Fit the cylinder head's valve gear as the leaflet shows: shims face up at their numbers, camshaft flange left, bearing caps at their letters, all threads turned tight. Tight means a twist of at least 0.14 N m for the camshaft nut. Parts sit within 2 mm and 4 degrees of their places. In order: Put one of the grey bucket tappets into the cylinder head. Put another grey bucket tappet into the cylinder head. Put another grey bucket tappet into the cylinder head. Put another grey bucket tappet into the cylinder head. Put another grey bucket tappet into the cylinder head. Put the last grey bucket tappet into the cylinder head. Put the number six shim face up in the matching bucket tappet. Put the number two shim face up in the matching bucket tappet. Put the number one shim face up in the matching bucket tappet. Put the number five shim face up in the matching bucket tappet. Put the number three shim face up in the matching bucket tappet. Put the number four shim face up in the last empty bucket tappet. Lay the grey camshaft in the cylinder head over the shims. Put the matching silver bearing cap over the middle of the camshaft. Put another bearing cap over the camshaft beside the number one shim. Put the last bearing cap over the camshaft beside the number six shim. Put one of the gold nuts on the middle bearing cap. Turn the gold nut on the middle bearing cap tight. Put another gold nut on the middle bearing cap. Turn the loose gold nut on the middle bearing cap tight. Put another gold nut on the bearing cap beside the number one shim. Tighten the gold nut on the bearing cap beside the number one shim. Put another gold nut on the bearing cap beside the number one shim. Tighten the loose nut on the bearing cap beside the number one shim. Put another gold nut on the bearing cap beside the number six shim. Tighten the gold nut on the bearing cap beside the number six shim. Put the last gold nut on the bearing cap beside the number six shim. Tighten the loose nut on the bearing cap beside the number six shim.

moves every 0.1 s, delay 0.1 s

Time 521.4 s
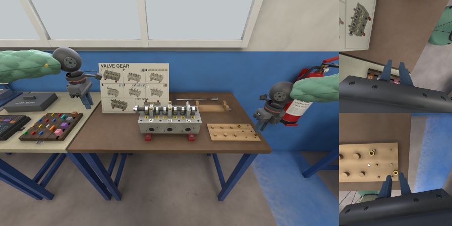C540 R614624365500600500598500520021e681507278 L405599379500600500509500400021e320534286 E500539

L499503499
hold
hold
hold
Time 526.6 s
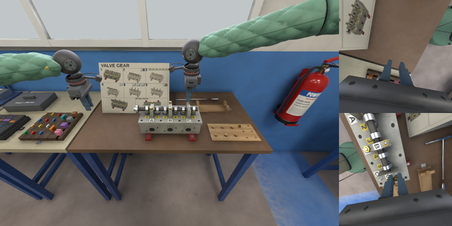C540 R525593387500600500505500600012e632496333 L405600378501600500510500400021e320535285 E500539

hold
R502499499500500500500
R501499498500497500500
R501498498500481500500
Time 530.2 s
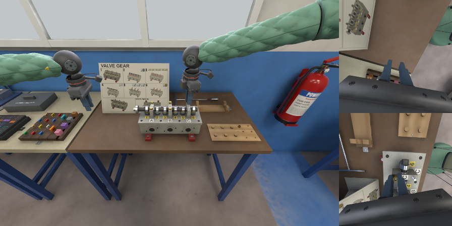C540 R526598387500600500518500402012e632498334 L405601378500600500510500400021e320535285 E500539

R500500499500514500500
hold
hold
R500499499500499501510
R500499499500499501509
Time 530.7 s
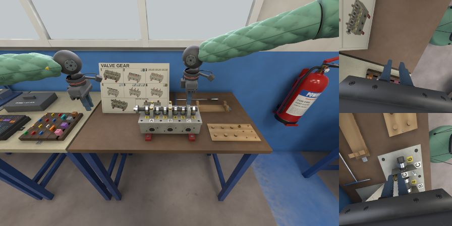C540 R526597387501600500497500400012e631497334 L405601378500600500510500400021e320535285 E500539

hold
hold
R501499499501496500500
R501499499501477500500e501514507
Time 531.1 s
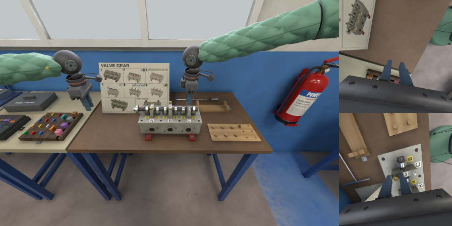C540 R526598387500600500497500400021e632498333 L405601378500600500510500400021e320535285 E500539

R501498499500457500500
R501499499500446500500e505523509
R500498500500444500500
R500499499500445500500e503521509
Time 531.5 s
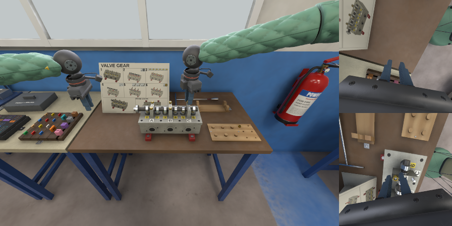C540 R526597387500600500547500412021e634502335 L405600378500600500510500400021e320535285 E500539

R500499499500443500500
R501499499500444500500e502520508
R501498499500444500500
R501499499500445500500e501518507
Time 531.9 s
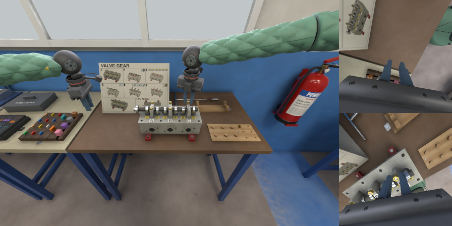C540 R525598387500600500596500473021e637509336 L405601378500600500510500400021e320535285 E500539

R500499499500444500500e501518507
R501499499500444500500
R500498499500444500500
R500498498501444500500
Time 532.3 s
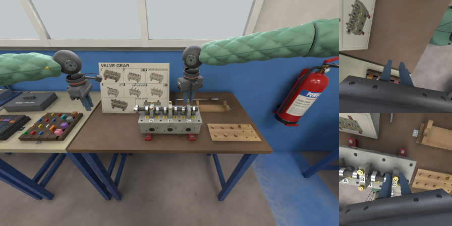C540 R525597387500600500587500550021e638514337 L405601378500600500510500400021e320535285 E500539

R501499498501445500500e496503504
R502499498500443500500
R501499499500444500500 L501498499
R501499499500444500500e495502504
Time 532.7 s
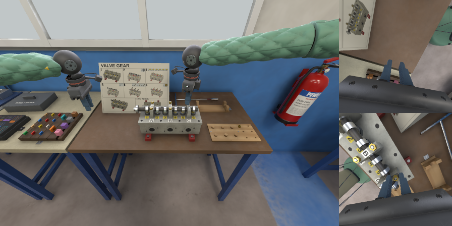C540 R525597387500600500524500597021e639515337 L405601378500600500510500400021e320535285 E500539

R501499499500444500500
R501498498501444500500
R501499498501445500500e495502504
R501498499500444500500
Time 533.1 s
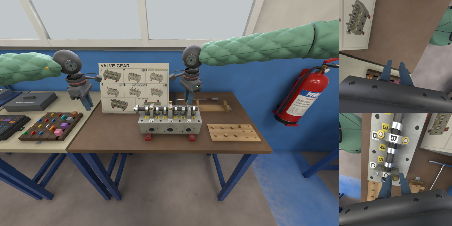C540 R525597387500600500447500585021e639516337 L405601378500600500510500400021e320535285 E500539

R501498499500444500500
R502499499500444500500e496503504
R502499499501445500500
R501498499501444500500e494501504
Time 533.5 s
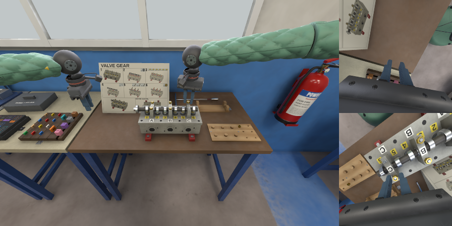C540 R525597387500600500402500520021e639515337 L405601378500600500510500400021e320535285 E500539

R501499499500448500500
R501498500500467500500
R501499499
hold
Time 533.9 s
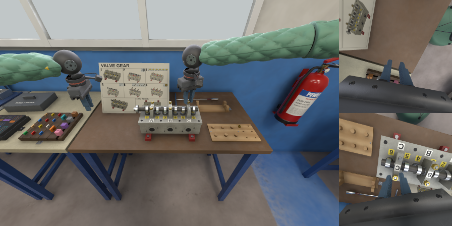C540 R525597387500600500412500453021e639515337 L405601378500600500510500400021e320535285 E500539

R501499499500500500479
hold
hold
hold
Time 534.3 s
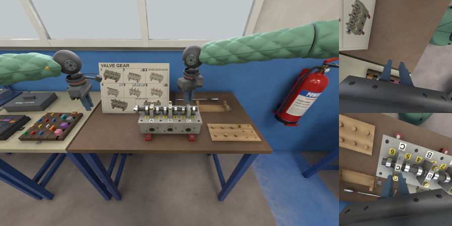C540 R525597387500600500412500452013e639515337 L405601378500600500510500400021e320535285 E500539

R501498499500504500500
R501499499500522500500
R501499499500541500500
R501499499500552500500e493490501
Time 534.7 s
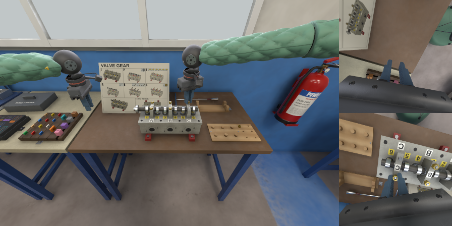C540 R525597387500600500407500463012e638514337 L405601378500600500510500400021e320535285 E500539

R501499499501554500500
R501499498500554500500e492490501
R500499498500554500500
R500499498500555500500e491490502
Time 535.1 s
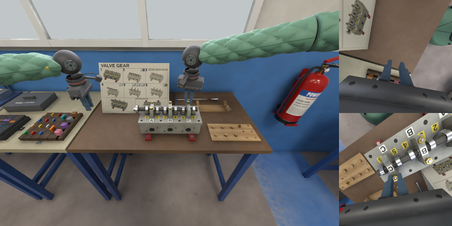C540 R525597387500600500407500536012e636508336 L405600378500600500510500400021e320535285 E500539

R500499499500554500500
R500499499500554500500
R500499499500554500500e489488501
R500499499500553500500e491492502
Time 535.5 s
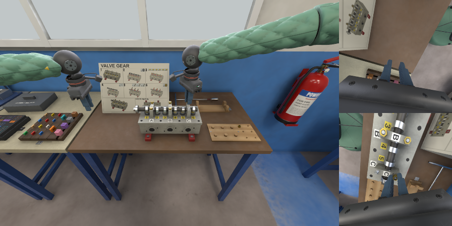C540 R525597387500600500460500592012e633502335 L405601378500600500510500400021e320535285 E500539

R500499499500555501500e494497502
R500499499500554501500e495502504
R500499499500553501500e497504504
R500499499501554500500e497505505
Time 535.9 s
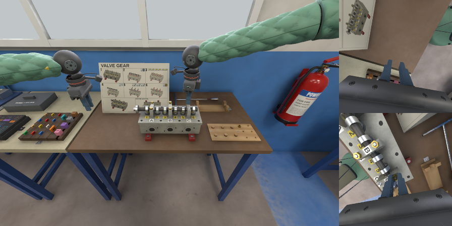C540 R526597387500600500535500594012e632498334 L405601378500600500510500400021e320535285 E500539

R500499499500554500500e497505505
R500499500500553501500e497505505
R500499500500555501500e497504505
R500499500501553501500e497505505
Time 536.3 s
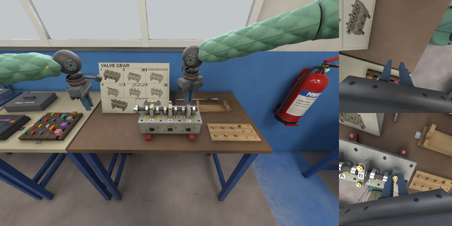C540 R526597387500600500591500541012e632498334 L405600378500600500510500400021e320535285 E500539

R500499500501553501500e497506505
R500499500501553501500e498505504
R500499500500553501500e497505505
R501499500500555500500e497505505
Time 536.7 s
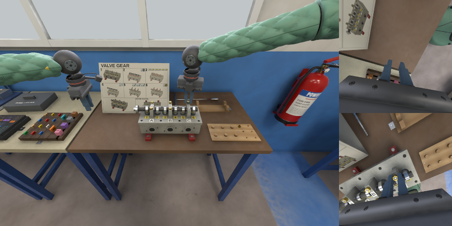C540 R525597387500600500594500466012e632498334 L405601378500600500510500400021e320535285 E500539

R501499500501554500500e498504504
R501499500501553500500e497504504
R501499499501550500500e497504504
R501499499501532500500
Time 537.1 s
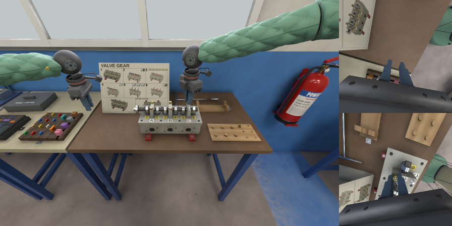C540 R525597387500600500542500409012e632498334 L405601378500600500510500400021e320535285 E500539

hold
hold
hold
R501498499500500500500
R501498499500500500510
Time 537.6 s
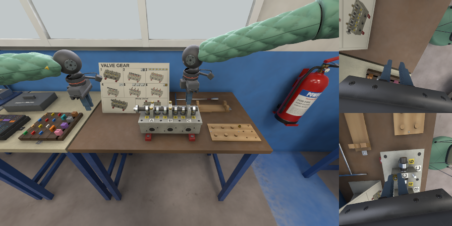C540 R525597387500600500515500401012e632498334 L405600378500600500510500400021e320535285 E500539

R501498499500500500509
hold
hold
R501499499500496501500
R501499499500478500500e502513507
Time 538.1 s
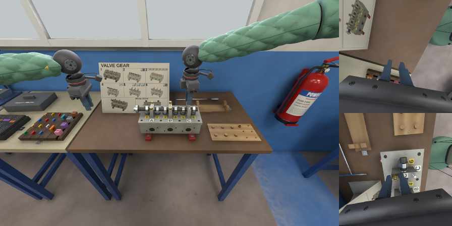C540 R525597387500600500515500401021e632498334 L405600378500600500510500400021e320535285 E500539

R501499499500458500500
R501499499500447500500e504521509
R501499499500444500500
R501499499500444500500e504521508
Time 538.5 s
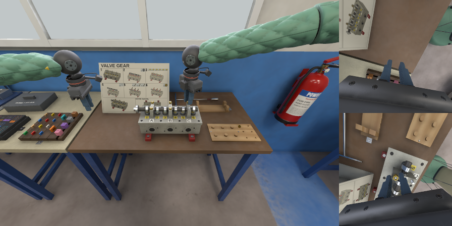C540 R525597387500600500562500421021e634503335 L405601378500600500510500400021e320535285 E500539

R501499499500444500500
R501499499500444500500e503520507
R501498499500445500500
R501499499500444500500e502519507
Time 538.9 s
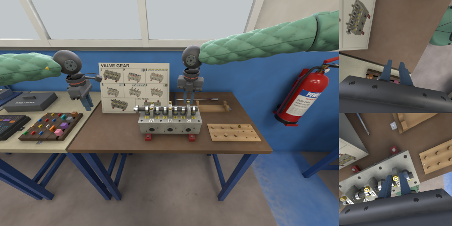C540 R525597387500600500599500490021e637509336 L405601378500600500510500400021e320535285 E500539

R500498499500444500500
R501500499500444500500
R501499499500445500500
R501499499500444500500
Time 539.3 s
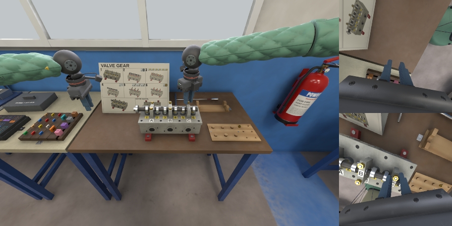C540 R525597387500600500577500564021e638514337 L405601378500600500510500400021e320535285 E500539

R501499499500445500500e497504504
R501499499500445500500
R501498498500444500500e497502503
R501499498500444500500
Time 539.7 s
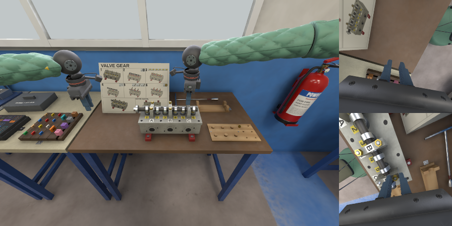C540 R525598387500600500507500600021e639515337 L405601378500600500510500400021e320535285 E500539

R501499499500445500500e496502504
R501499499500445500500
R501498499501445500500e497502503
R501499499501444500500
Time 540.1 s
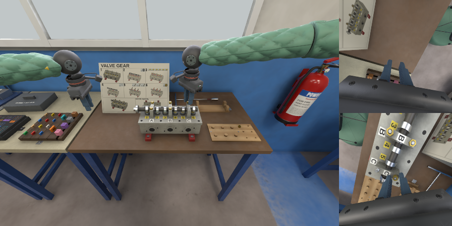C540 R525598387500600500433500574021e639515337 L405601378500600500510500400021e320535285 E500539

R501498499500444500500e495502504
R501499499500443500500
R501499499500444500500e496502504
R501499499500444500500
